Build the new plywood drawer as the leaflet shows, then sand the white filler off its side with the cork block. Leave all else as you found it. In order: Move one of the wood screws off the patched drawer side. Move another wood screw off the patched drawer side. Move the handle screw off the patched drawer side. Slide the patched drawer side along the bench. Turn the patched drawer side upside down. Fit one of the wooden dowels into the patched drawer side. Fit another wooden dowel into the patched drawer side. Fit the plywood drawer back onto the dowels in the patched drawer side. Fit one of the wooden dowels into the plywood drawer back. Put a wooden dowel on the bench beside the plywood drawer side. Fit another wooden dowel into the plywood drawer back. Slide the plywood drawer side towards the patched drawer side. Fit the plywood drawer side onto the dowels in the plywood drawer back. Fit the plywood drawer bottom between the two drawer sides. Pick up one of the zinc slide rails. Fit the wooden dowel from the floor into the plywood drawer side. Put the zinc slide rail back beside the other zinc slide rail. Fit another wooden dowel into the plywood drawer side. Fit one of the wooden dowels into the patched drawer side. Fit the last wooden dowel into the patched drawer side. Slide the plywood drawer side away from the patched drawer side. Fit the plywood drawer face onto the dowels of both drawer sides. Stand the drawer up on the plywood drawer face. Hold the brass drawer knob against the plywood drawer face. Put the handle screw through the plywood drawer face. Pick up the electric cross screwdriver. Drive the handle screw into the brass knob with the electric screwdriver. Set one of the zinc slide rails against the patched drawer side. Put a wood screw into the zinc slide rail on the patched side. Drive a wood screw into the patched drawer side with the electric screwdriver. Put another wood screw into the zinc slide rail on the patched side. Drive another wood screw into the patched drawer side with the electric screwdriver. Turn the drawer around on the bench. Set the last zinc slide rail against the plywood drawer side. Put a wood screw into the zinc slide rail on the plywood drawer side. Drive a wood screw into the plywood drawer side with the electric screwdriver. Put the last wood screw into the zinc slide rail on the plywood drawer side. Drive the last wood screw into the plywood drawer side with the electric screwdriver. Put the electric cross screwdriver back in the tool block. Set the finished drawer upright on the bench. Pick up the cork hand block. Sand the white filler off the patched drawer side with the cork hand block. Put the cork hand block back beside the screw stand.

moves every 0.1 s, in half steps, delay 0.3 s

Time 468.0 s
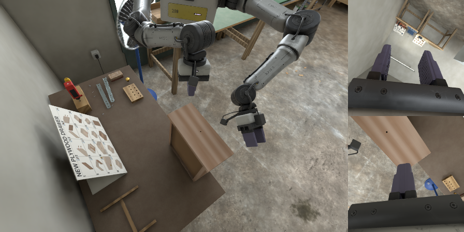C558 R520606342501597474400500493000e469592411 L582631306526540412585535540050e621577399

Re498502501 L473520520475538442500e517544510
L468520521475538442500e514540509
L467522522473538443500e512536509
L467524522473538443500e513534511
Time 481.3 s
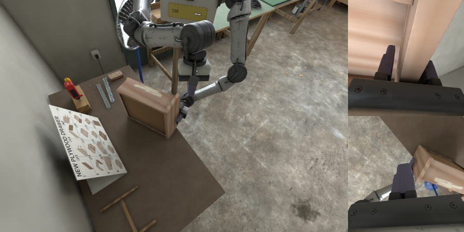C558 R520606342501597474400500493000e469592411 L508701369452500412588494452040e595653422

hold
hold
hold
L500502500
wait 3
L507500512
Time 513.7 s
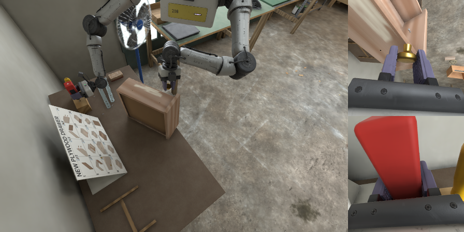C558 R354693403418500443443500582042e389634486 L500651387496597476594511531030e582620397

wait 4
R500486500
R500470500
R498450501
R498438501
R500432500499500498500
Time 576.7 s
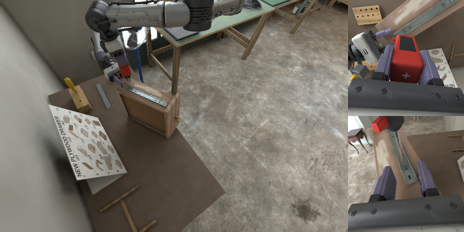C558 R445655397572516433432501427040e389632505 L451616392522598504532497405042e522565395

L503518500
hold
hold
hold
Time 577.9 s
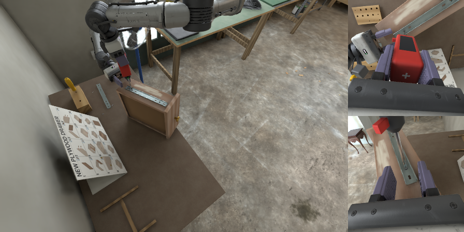C558 R445655397572516433432501427040e389632505 L450616392522598504533497406042e522565395

hold
hold
L503520500
hold
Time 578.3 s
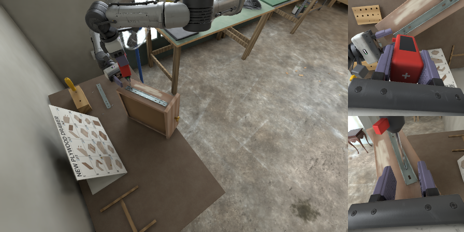C558 R445654397572516433432501427040e389632505 L450616392522598504533497406042e522565395

L503520500
L503522500
hold
hold
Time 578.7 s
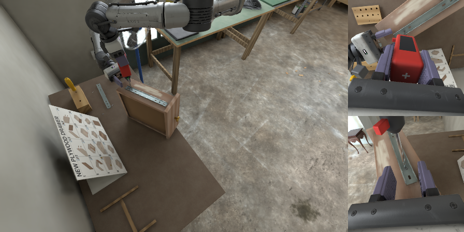C558 R445654397572516433432501427040e389632505 L450617392522598504533497406042e522566395

hold
L503522500
hold
hold
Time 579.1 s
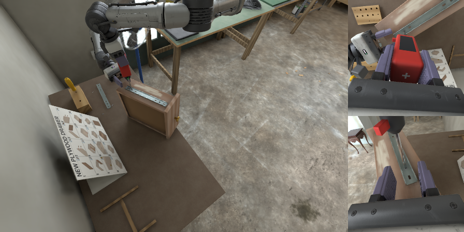C558 R445654397572516433432501427040e389632505 L450617392522598504533497406042e522566395

hold
hold
hold
hold
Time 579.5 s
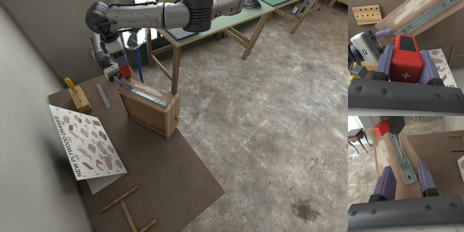C558 R445654397572516433432501427040e389632505 L450617392522598504533497406042e522566395

hold
hold
L501512502
L501502502
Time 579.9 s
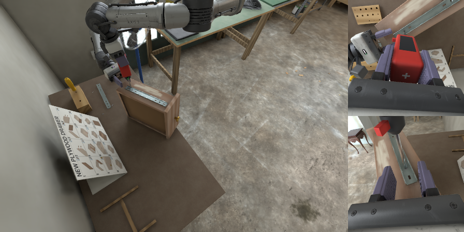C558 R445654397572516433432501427040e389632505 L450617392522598504534497406042e522566395

L501492502
L500482500
L498476501
L497476500
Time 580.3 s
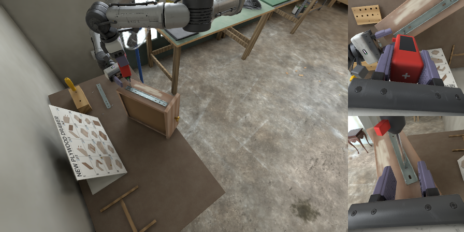C558 R445655397572516433432501427040e389632505 L451617393521598504532496405042e522566395

L498486501
L500494500
hold
hold
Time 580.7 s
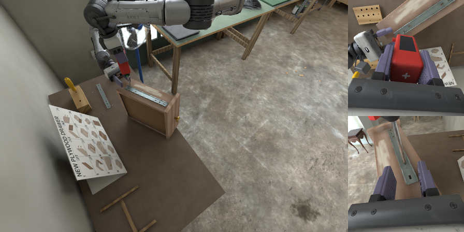C558 R445654397572516433432501427040e389632505 L450613393521598503532496405042e522564395

R499488498e500500503
R495472496497500502490e497498502
R475456483483500517500e495490496 Le500494503
R456450468466500535500e495486489
R444450457456498545500e499490481
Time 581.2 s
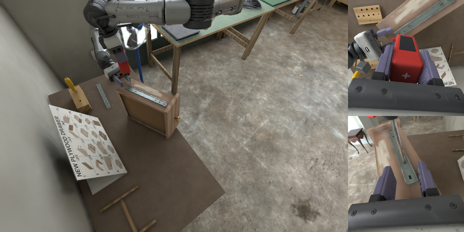C558 R445654397572516433432501427040e389632505 L450612393521598503532496405042e522564395

R444458454452498550500e502496479
R448468459453496554500e503498478
R452476466454494556500e505498479
R456482470455492558500e503498480
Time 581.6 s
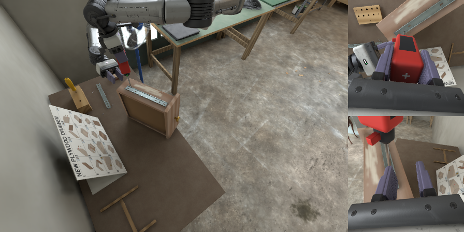C558 R437644391569517430435471429030e388629503 L450612393521598503532496405042e522563395

R461488474458492558500
R465494479461490561500
R468498486463488562500
R471504491466484562500
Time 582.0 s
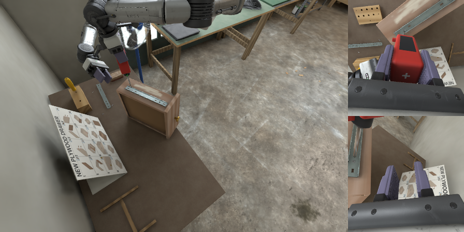C558 R428638384565519427456431443030e389629499 L450612393521598503532496405042e522563395

R475510496466482562500
R480514500469480562500
R482520506472476563500
R483522510473474562500e493486500
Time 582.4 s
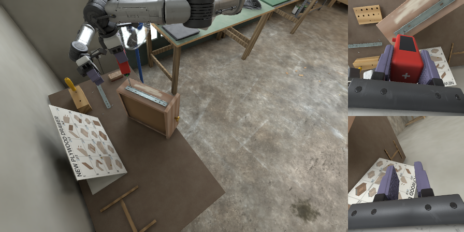C558 R419638380561528426504405468030e389628496 L450612393521598503532496405042e522563395

R485526513475472561500
R487530517476470562500
R490536520479466563500
R489540523482464560500
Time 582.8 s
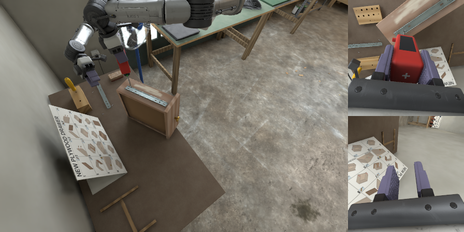C558 R415641381558539429550414493030e389627495 L450612393521598503532496405042e522563395

R489542525484462559500
R490546527484460559500
R490550527485456558500
R490554527489454555500
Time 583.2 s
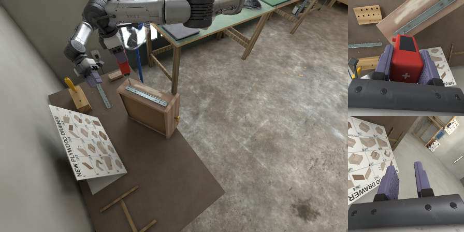C558 R413649385554554435581446522030e387626497 L450612393521598503532496405042e522563395

R489556528489454553500
R489558528491452552500
R487560527493450552500e498494497
R486564525497446550500e500494493
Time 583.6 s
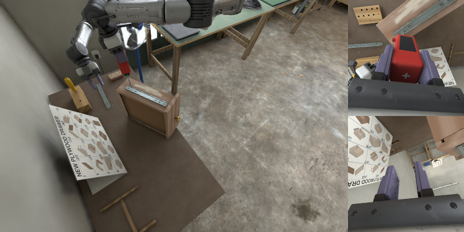C558 R411659391546569445584487553030e387625498 L450612393521598503532496405042e522563395

R485566523498444548500e501498492
R488568524499444546500
R487570522502442543500
R487572522505440541500
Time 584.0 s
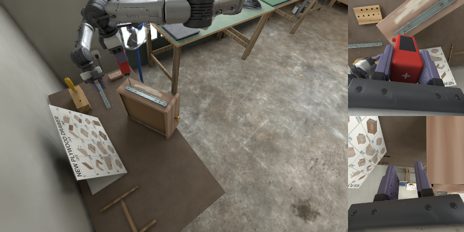C558 R408673397536582456557518580030e387625498 L450612393521598503532496405042e522563395

R489574523507440540500
R493578528510438537500
R497582530515438534500
R505586534517438530500
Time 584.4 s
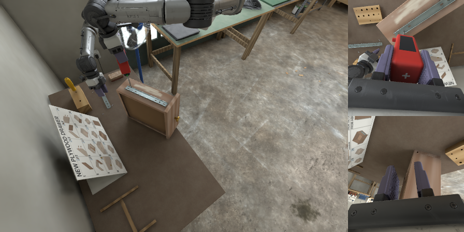C558 R405688402524593471510528596030e388626495 L450612393521598503532496405042e522563395

R511588539521438525500
R512574536520448520500
R509554526513464515500
R505528514508482507500
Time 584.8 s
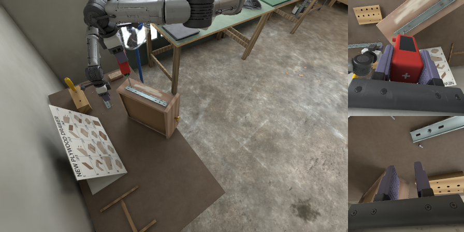C558 R405705408509599488460515590030e392630490 L450612393521598503532496405042e522563395

hold
hold
hold
hold
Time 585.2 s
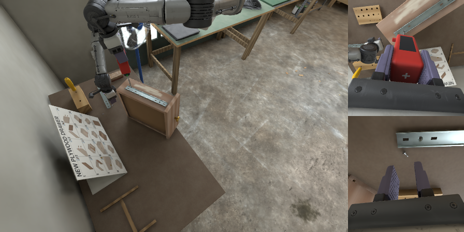C558 R407718414500600500435500576030e396634486 L450612393521598503532496405042e522563395

hold
R497490500500504500500
R494482502500512500500
R482486509500536500500e488490511
R470498517501560502500e490494517
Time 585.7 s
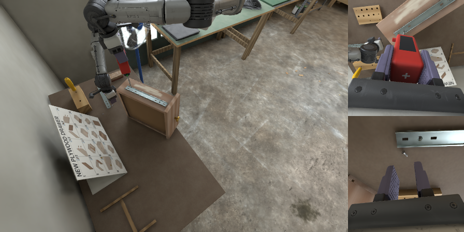C558 R407717414500600500435500576030e396633486 L450612393521598503532496405042e522563395

R463502520501570502500
R464502519500572500500
R464502519500572500500
R463502520500572500500
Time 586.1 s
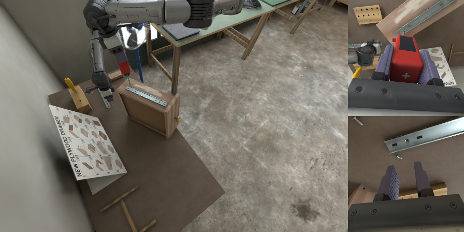C558 R402715417500600500462500593030e394632488 L450612393521598503532496405042e522563395

R464502519500572500500
R464502519500570500500
R464504519500570500500
R464502519501572502500
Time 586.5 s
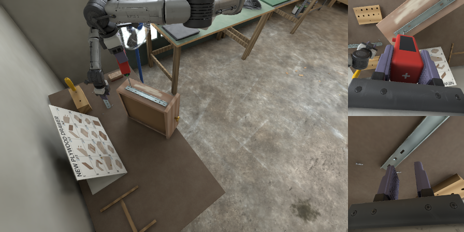C558 R394716421500600500515500599030e393633493 L450612393521598503532496405042e522563395

R464502519501572502500
R466502518500572500500
R464502519500572500500e493496515
R464502519500570500500
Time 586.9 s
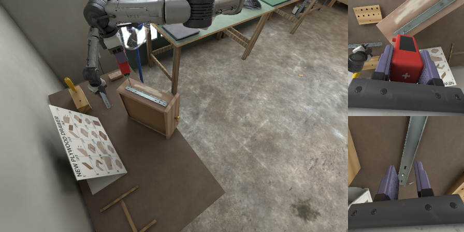C558 R387716425500600501563500577030e392634497 L450612393521598503532496405042e522563395

R463500517500570500500
R464502519500572500500
R464502519500572500500
R464502519500572500500
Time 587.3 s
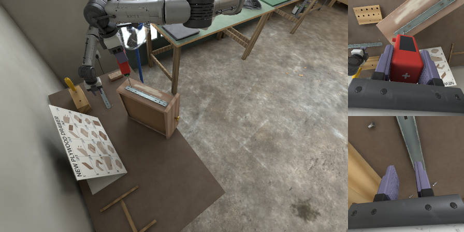C558 R379717429500600500594500535030e391634500 L450612393521598503532496405042e522563395

R464502519500572500500
R464502519501570502500
R464502519501570502500
R467502516500570500500
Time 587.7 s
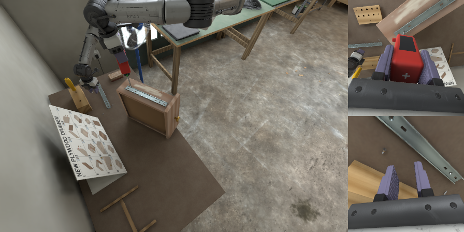C558 R371717433501600500598499481030e391635503 L450612393521598503532496405042e522563395

R473502515500558500500
R480500510500540500500
R489500505500520500500e497494500
hold
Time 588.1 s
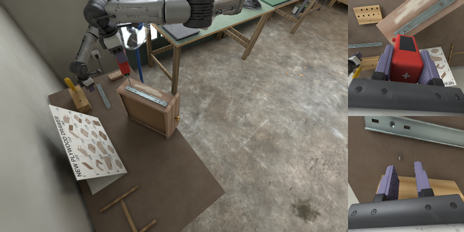C558 R365718437500600500580500440030e391635505 L450612393521598503532496405042e522563395

hold
R502500499500500500500
hold
R499502498
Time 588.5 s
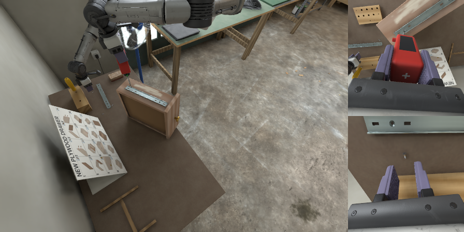C558 R362718438500600500567500426030e391635505 L450612393521598503532496405042e522563395

R499518498500498500500
R499536498498496501500
R500542500498496501500
R500536500500496500500
R497528500
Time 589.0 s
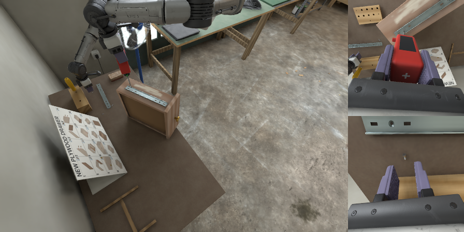C558 R362720438501600500567500426030e392636504 L450612393521598503532496405042e522563395

R499522498
R500514500
hold
R500502500
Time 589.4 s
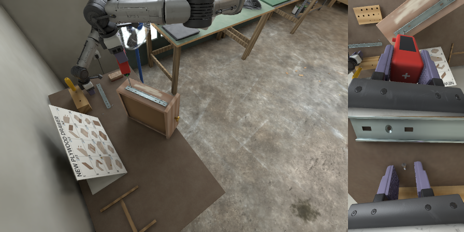C558 R362728438501600500569500428030e395639500 L450612393521598503532496405042e522563395

R500502500500500500496
hold
hold
hold
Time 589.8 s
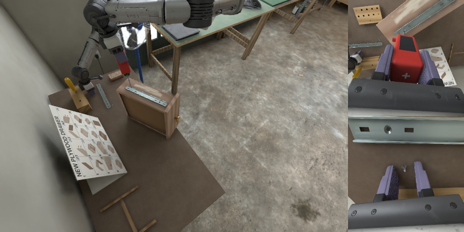C558 R362729438500600500569500428030e396640499 L450612393521598503532496405042e522563395

R501502502502500499496
hold
R503502500502500499496
hold
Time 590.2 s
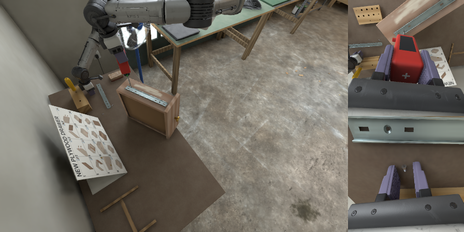C558 R362729438499600499569500428022e396640499 L450612393521598503532496405042e522563395

R503502500502500499496
hold
R503502500502500499497
hold
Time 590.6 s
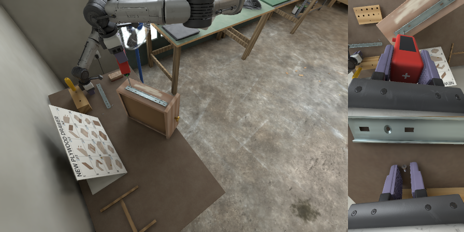C558 R362729438499600500569500428014e396640499 L450612393521598503532496405042e522563395

R502502499499500498497
hold
R501502502502500499497
hold
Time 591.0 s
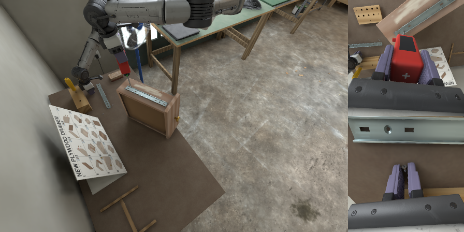C558 R362729438500600500569500427007e396640499 L450612393521598503532496405042e522563395

hold
hold
R502488499 L500484500
R503472498500496500500 L505470496500498500500
R510450493500486503500 L528460484500484500500
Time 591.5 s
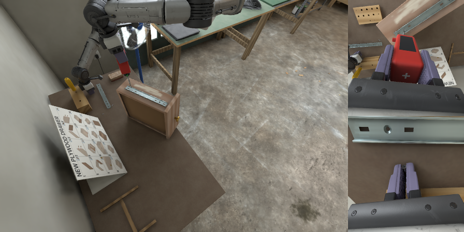C558 R362729438500600500569500427006e396640499 L450612393521598503532496405042e522563395

R525438489501472504500 L558458470498470501500
R543434478500452510500 L581458458498460501500e584466463
R558434470499436513500 L590460454498456501500e594464466
R561432468501430514500 L592462453498454501500
